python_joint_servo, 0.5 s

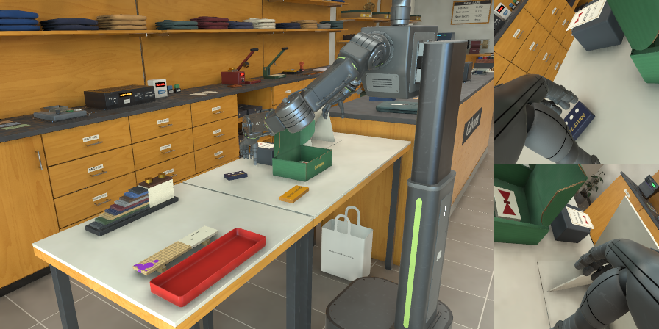R joints 71 76 -98 110 92 -30 -24, 452 -277 991, 2 2 -100, 64 76 3, 74, tips 13 -4 104, 18 83 105, 3 83 105, -11 83 102, -23 80 90. L joints 24 55 -45 93 65 -40 -12, 504 272 899, 1 -2 -100, -82 57 -2, 80, tips 13 7 104, 18 -85 106, 3 -86 105, -11 -86 103, -23 -85 87. Torso joints 860. Base. Camera -522 1423 1372, 64 -70 -31, -74 -67 -3
right.servo_j([1.239, 1.334, -1.703, 1.927, 1.601, -0.525, -0.415])
right.gripper.move(0.074)
right.move_thumb(0.013, -0.004, 0.104)
right.move_index(0.018, 0.083, 0.105)
right.move_middle(0.003, 0.083, 0.105)
right.move_ring(-0.011, 0.083, 0.102)
right.move_little(-0.023, 0.080, 0.090)
left.servo_j([0.417, 0.958, -0.782, 1.626, 1.127, -0.699, -0.208])
left.gripper.move(0.080)
left.move_thumb(0.013, 0.007, 0.104)
left.move_index(0.018, -0.085, 0.106)
left.move_middle(0.003, -0.086, 0.105)
left.move_ring(-0.011, -0.086, 0.103)
left.move_little(-0.023, -0.085, 0.087)
torso.move(0.860)
base.move(0.000, 0.000, 0.000)

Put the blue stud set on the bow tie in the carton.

right.servo_j([1.239, 1.336, -1.703, 1.930, 1.600, -0.525, -0.414])
right.move_little(-0.024, 0.083, 0.088)
left.servo_j([0.612, 0.642, -0.787, 1.155, 0.963, -0.692, -0.134])
left.move_thumb(0.013, 0.007, 0.105)
left.move_ring(-0.011, -0.085, 0.103)
